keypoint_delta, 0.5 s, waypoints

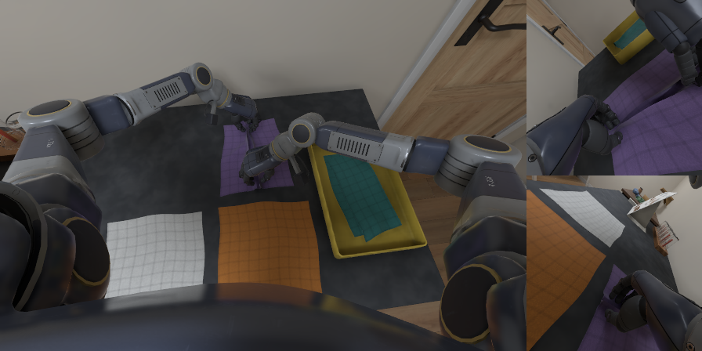R -15 637 291, -1 100 0, -99 -1 -13, 19, tips 15 32 124, 21 66 125, 4 66 125, -13 61 122, -27 63 110. L -55 638 478, 1 100 1, -99 1 -15, 10, tips 15 -36 124, 21 -61 125, 4 -62 125, -13 -57 122, -28 -59 110. Base. Head 6 64. Camera 652, 0 90 43, 100 0 0

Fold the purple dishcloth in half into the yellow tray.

R497491501505500500495500498t500496500i500502500m500502500r500504500l500503500 L499503500495499499504499501t500501500i500499500m500500501r500500500l500499500 B500500500 E500500
